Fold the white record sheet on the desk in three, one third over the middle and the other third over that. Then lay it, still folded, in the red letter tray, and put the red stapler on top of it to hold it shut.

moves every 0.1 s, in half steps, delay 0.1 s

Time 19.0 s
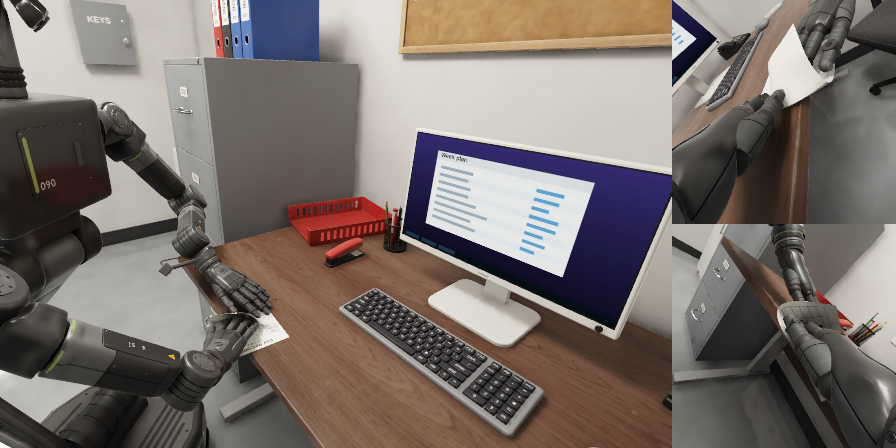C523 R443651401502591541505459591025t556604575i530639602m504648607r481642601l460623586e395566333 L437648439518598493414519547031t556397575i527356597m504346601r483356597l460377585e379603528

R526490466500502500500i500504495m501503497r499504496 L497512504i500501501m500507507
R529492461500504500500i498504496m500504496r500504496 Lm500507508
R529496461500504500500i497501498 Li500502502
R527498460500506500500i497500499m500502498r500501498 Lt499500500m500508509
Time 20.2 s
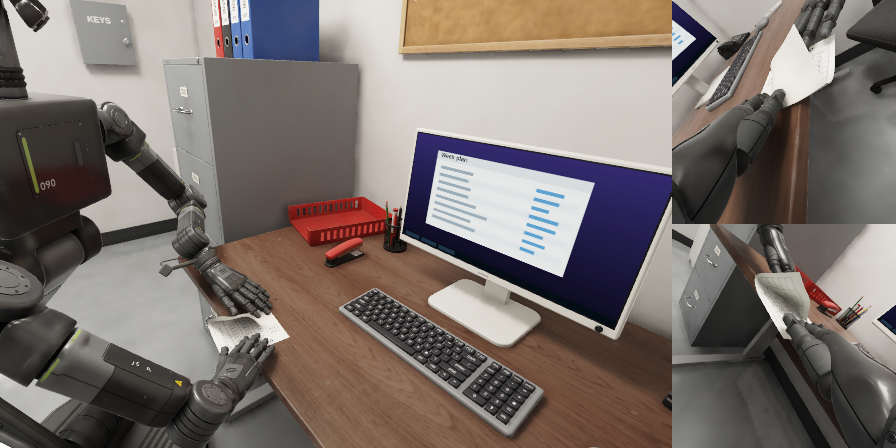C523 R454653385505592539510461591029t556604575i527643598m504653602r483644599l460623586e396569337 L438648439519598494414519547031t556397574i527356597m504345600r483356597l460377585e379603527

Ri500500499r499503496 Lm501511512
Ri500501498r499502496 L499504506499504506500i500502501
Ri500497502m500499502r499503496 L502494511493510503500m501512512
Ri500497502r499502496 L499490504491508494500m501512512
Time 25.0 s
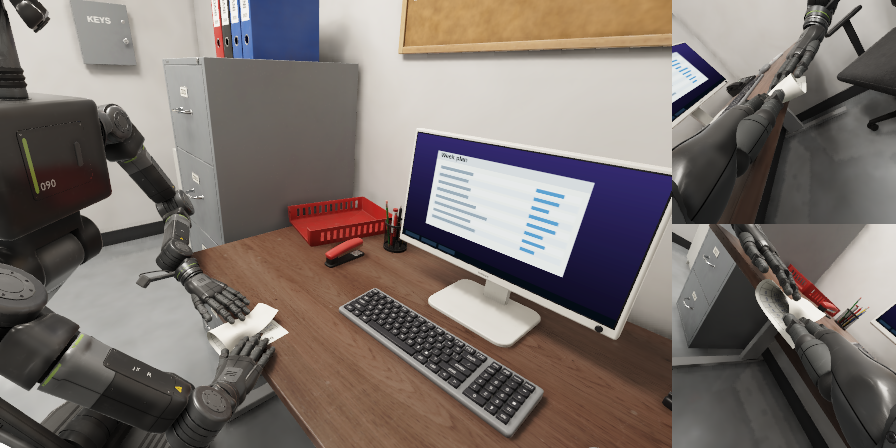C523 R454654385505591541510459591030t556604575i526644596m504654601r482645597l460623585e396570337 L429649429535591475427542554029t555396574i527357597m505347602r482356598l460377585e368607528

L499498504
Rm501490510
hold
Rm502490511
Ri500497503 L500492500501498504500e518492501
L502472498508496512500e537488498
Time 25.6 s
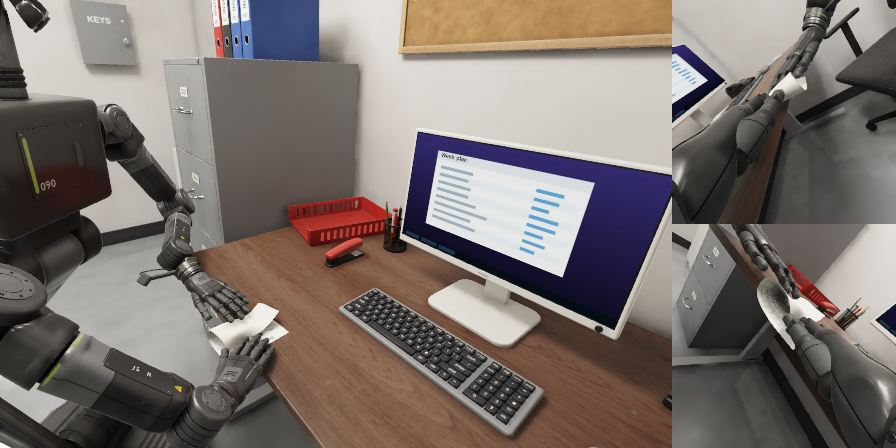C523 R454653385505591541510459591030t556604575i526644596m504654601r482645597l460623585e396570337 L429649429534591476427541554029t555396574i527357597m505347602r482356598l460377585e369607529

Rm501489511 L505456497513492519500e551486489
L505456495516490523500
L508462491516488525500
L514468488515486527500
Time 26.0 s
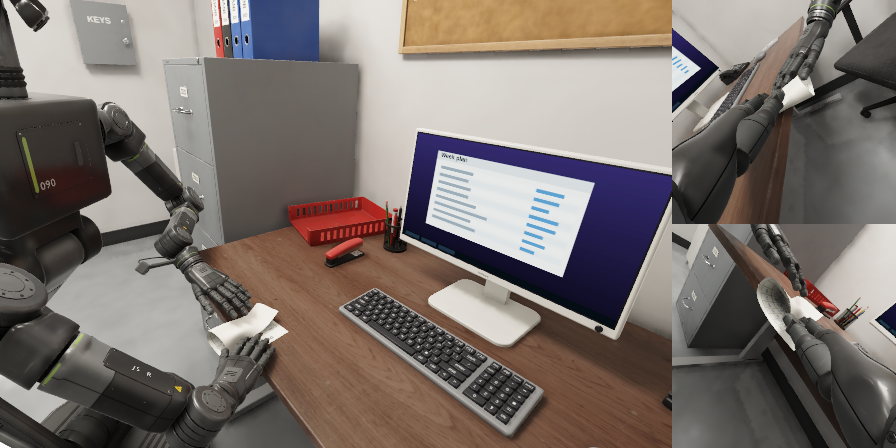C523 R454653385505591541510459591030t556604575i527643597m505654602r482645597l460623585e396570337 L429642429523596485419528552029t555396574i527357597m505347602r482356598l460377585e376605527

Rm501489511 L521474487515486529500
L522482490513486529500
L518492493510490524500
L509508497505494517500
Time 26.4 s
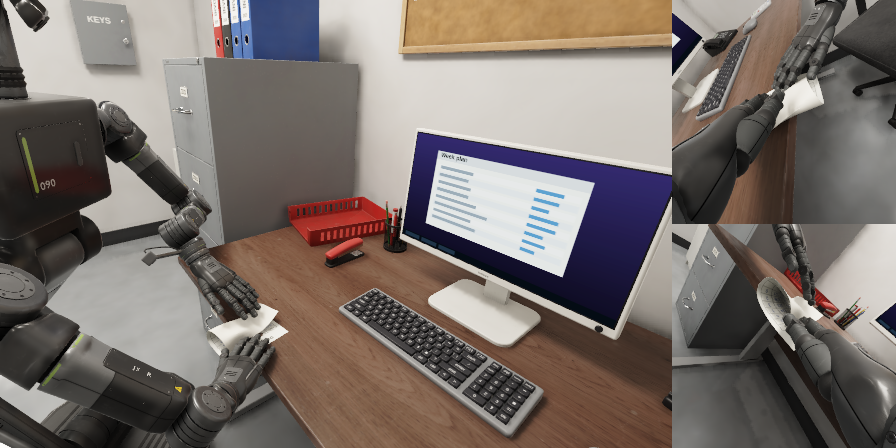C523 R454653385505591541510459591030t556604575i527643597m505654601r482645597l460623585e396570338 L432638427505600496411507546029t555396574i527357597m505347602r482356598l460377585e386604517

Rm500488511 L504520501500498510500
L499528504
Ri500497503 L497524504500500502500
L495514505
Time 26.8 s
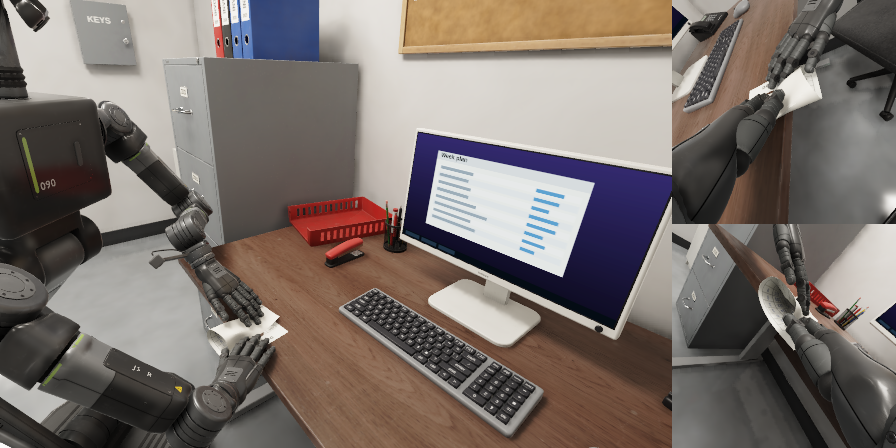C523 R454653385505591541510459591029t556604575i527643597m505654601r482645597l460623585e396570338 L433642427498600497411500545029t555396574i527357597m505347602r482356598l460377585e387605515

Ri500498503 L495504505
L492502509m499500501
Rm500488512 L492502509
L490500510m499501502
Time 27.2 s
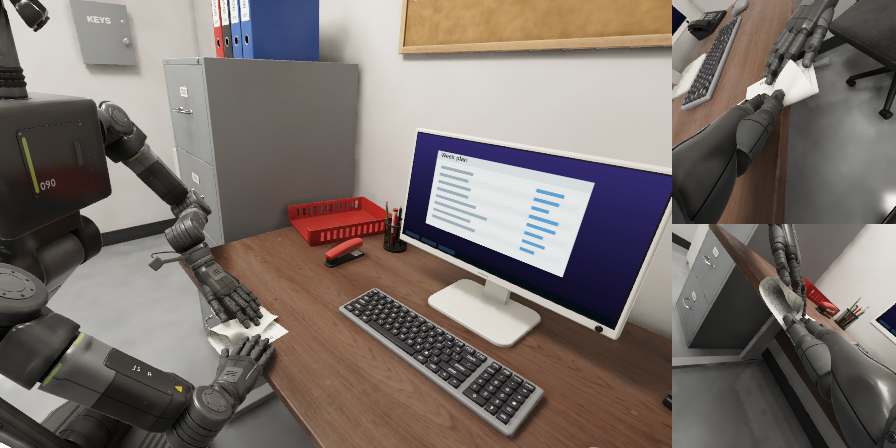C523 R454653385505591541510459591030t556604575i527644597m505654601r482645597l460623585e396570338 L431643428499600497411500545031t555396574i527357597m505345600r482355597l460377585e386605516

L488500510m499502503
L486500512m500503503
L488500510m500503503
Rr501500501 L492502509m500503503r499503504
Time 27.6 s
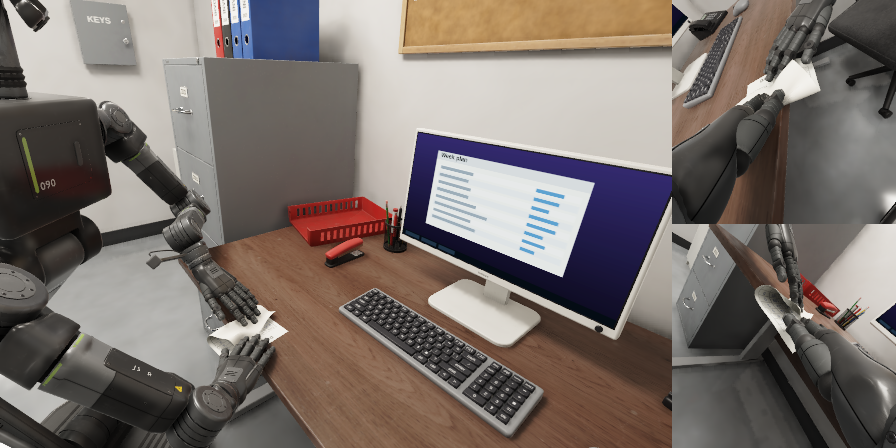C523 R454653385505591541510459591030t556604575i527644597m505654601r482645597l460623585e396570338 L429643430499600497411501545030t555396574i527357597m504346601r483353595l460377585e384605518

hold
Ri500497503m500487513
Rr500501499 Lm500503504r499504505
Rr499501498 Lm501503504
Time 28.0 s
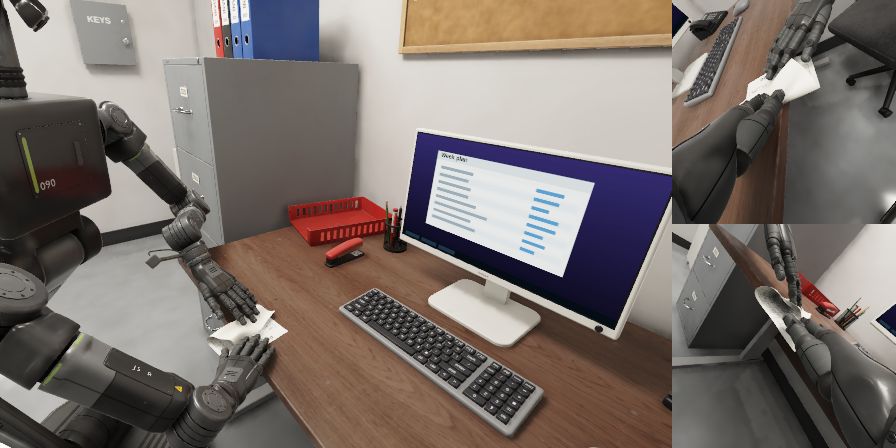C523 R454653385505591541510459591030t556604575i527644597m505654601r483645597l460623585e396570338 L429643430499600497411501545030t555396574i527357597m504346601r483354596l460377585e384605518

hold
Lr498504504
Ri500497503r500501498
R498506500m499487512
R498494498
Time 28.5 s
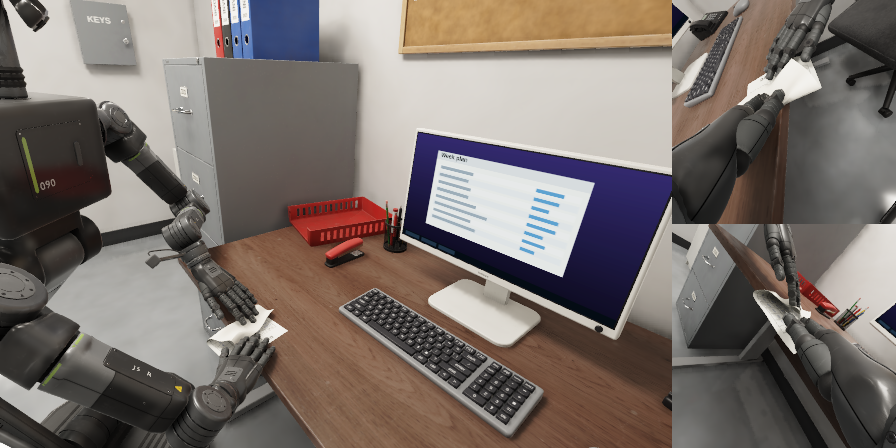C523 R454653385505591541510459591029t556604575i527643597m505653602r482645598l460623585e396570337 L429643430499600497411501545030t555396574i527357597m504346602r483356598l460377585e384605518

R498486498 Lr498502502
R499482496i501500500e505470485 Lm500503503
R501482494494500501500i500502498m499492508r500502497 Lr498501501
R504480491492500501500i500503497m500495505
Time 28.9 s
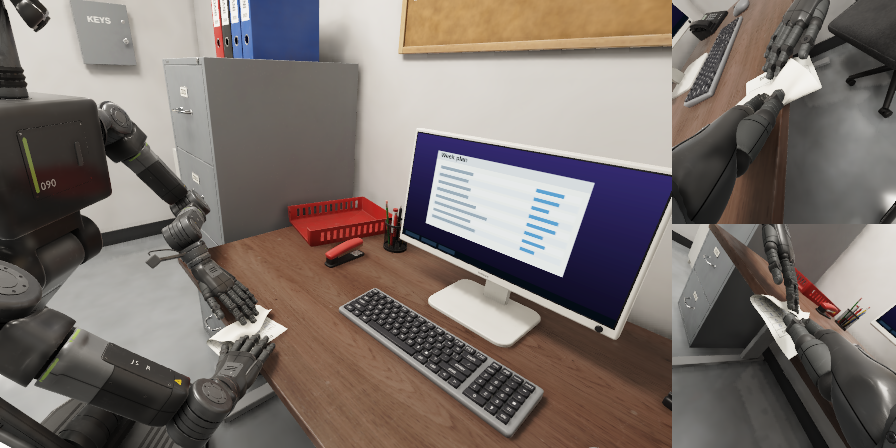C523 R454650385504592539510461592025t556604575i527641599m504646609r483643600l460623585e396566335 L429643430499600497411501545030t555396574i527357597m504346602r482356599l460377585e384605518

R508474487489500502500m500499501
R513468484487502502500 Lr499501500
R513472486489500502500m500506494r499502497
R507482493494500501500m500508492 Lr499500500
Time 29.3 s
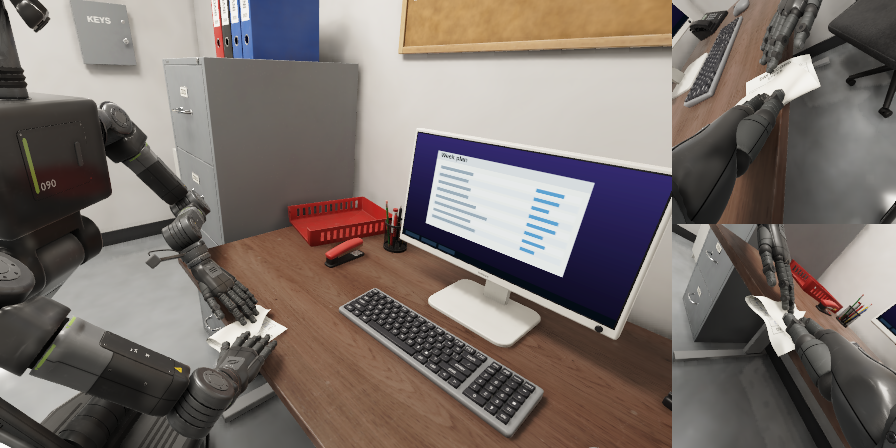C523 R457646382504595532511467594025t556604575i527643597m504645611r483643601l460623585e397559333 L429643430499600497411501545030t555396574i527357597m504347602r482356598l460377585e384605518

Rm500508492
hold
Rr500503496
hold
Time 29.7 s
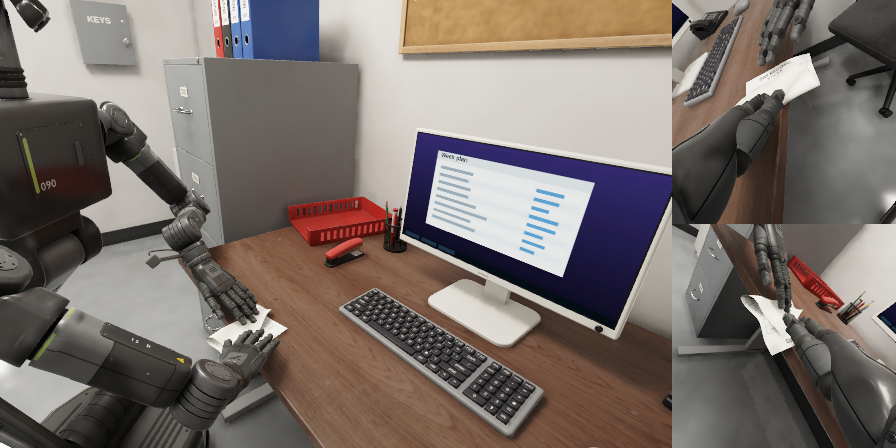C523 R457645381503595531511469594030t556604575i527644597m504653602r483642601l460623585e398559333 L429643431499600497411501545030t555396574i527357597m505347602r482355598l460377585e384605519

hold
Lr501500500
R498498500
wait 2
R498498502
hold
R499498504498500498500
R508492514491502494500 Lr500499500
R517486527481504491500
R521482532476504488500
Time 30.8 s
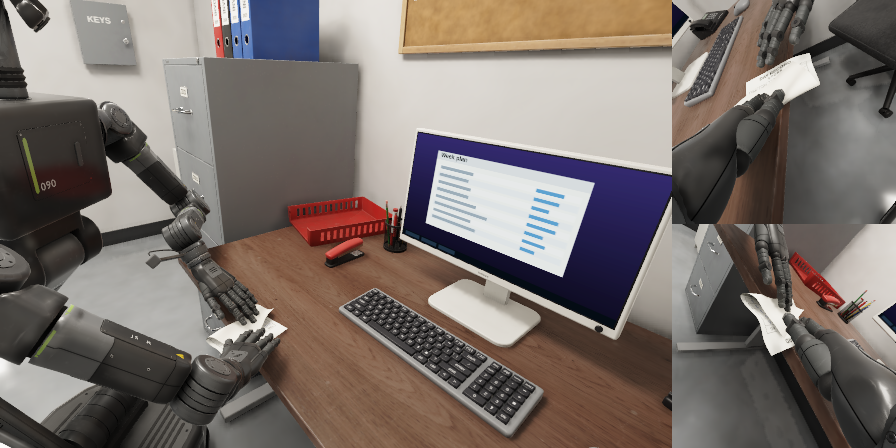C523 R458644382506596527511472595030t556604575i527644597m504653602r483642601l460623585e398558333 L429643430499600497411501545030t555396574i527357597m505347602r482355597l460377585e384605519

R517488529476502488500
R514496523480502488500 Lr500499499
R511506520484502489500 Lm499503503
R506518511489502492500 Lr500499499
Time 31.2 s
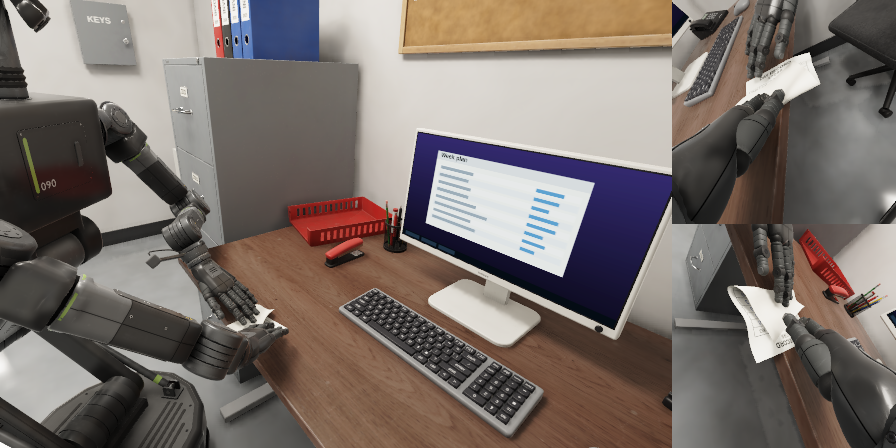C523 R462643387515598511512488599030t556604575i527644597m504653602r483642601l460623585e401550335 L429643431499600497411501545030t555396574i527357597m505346602r482354596l460377585e384605519

R501524506495500495500
R498522500
R498514502
R498510502
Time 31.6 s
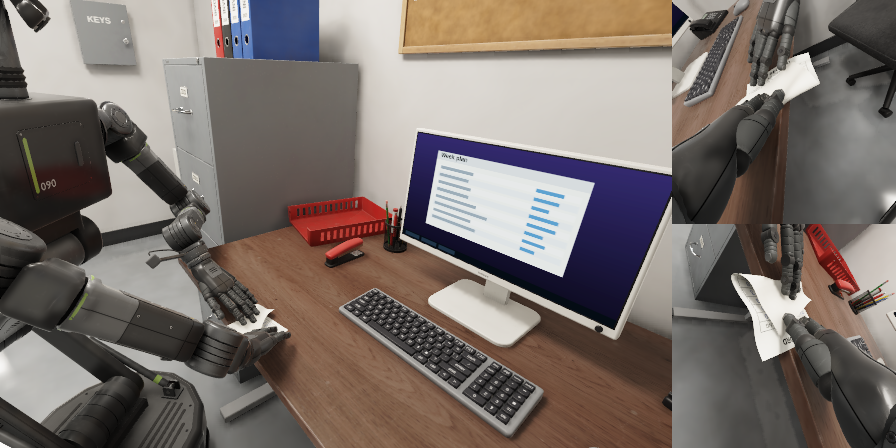C523 R463647388517598509511489599031t556604575i526645595m504655600r483642601l460623585e402552336 L429643431499600497411501545030t555396574i527357597m504347601r482354596l460377585e384605519

Ri501498502m501497503
Ri501497503 L500500500m500503504
Ri501497504m501496504
hold
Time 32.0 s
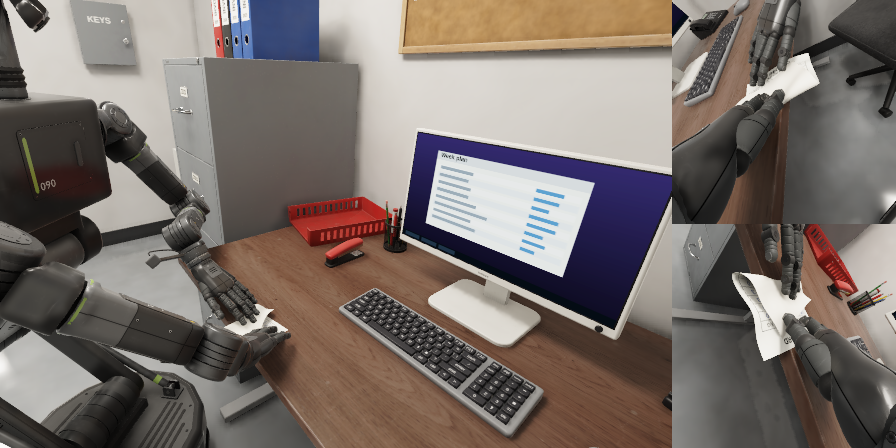C523 R463647388517598510511488599031t556604575i526645595m504655600r483642601l460623585e401553336 L429643431499600497411501545030t555396574i527357597m504347602r482354596l460377585e384605518

Ri501497504m501496505 Le495504495
Le474518485
Ri501496504 Lm500503503e454530474
Rm501496505 Le443536465
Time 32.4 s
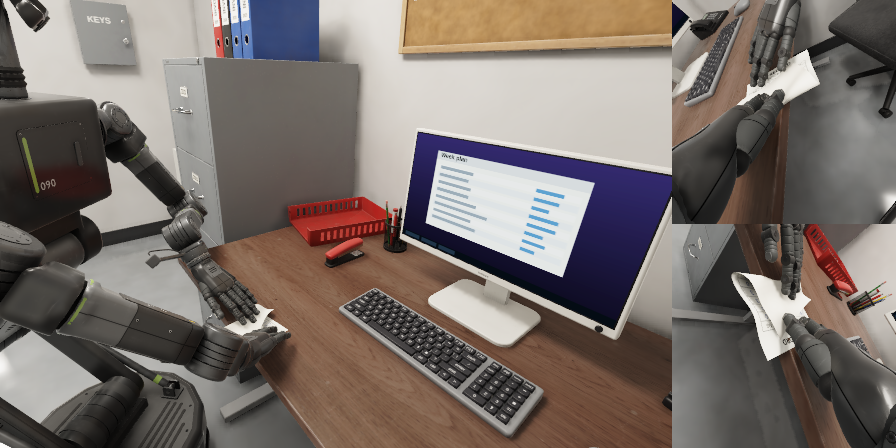C523 R463647388517598511511487599031t556604575i527645596m504654601r483642601l460623585e401553336 L429643430499600496411501545030t555396574i527357597m504347602r482354596l460377585e382606518

Ri501496504m501496505 Le442534459
Ri501496505 Le455526468
Lm501503503
Rm501496504
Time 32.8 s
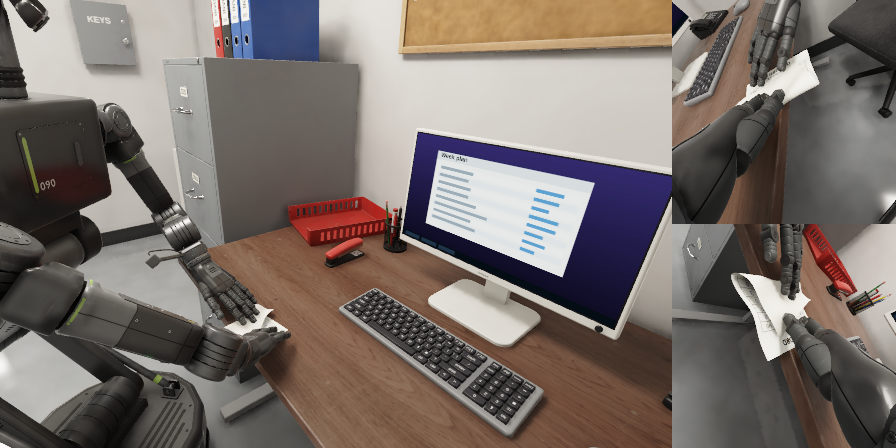C523 R463647388517598511512487598030t556604575i527644596m504654601r483642601l460623585e401553336 L429643430499600496411501545030t555396574i527357597m504347602r482354596l460377585e371613511

hold
Ri501496505
hold
Ri501497503m501495505 Li499504505r500502502
Ri500496504
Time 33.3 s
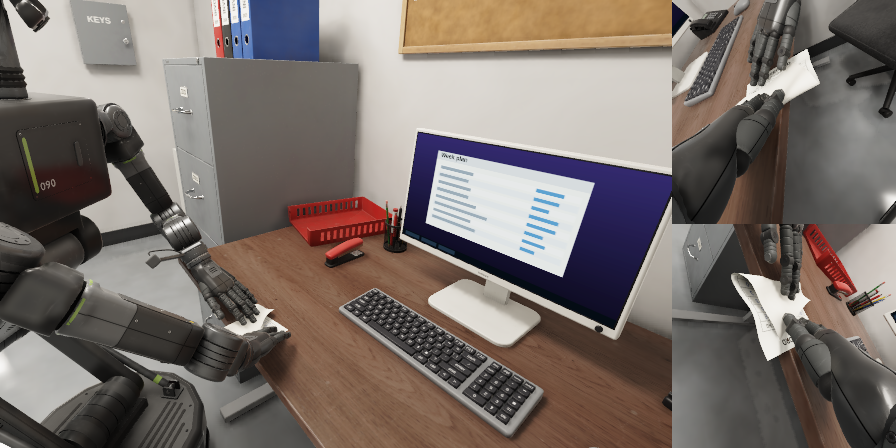C523 R463647388517598511511487598030t556604575i527644597m504654601r483642601l460623585e401553336 L429643431499600497410501545029t555396574i527357598m504347602r482354597l460377585e371613511

Lr501503503
Rm501495505 Li500501501r501503503
Ri500496504
Rm501495506 Lr500502502
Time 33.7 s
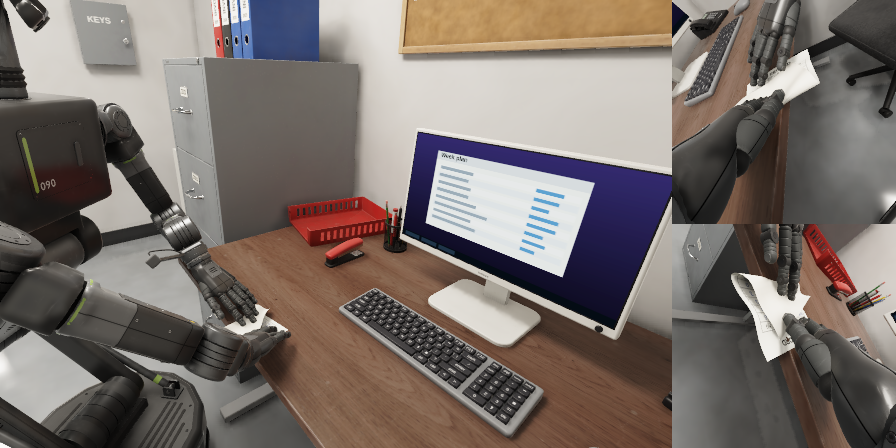C523 R463647388517598511511487598029t556604575i527644596m504653602r483642601l460623585e401553336 L429643431499600497411501545028t555396574i526361602m504347602r483357599l460377585e371613511

hold
hold
Rm501496505
hold
Ri501496505
Rm501497503
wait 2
Ri500496504m501496505 L500502502502502502500
L499502504502504502500
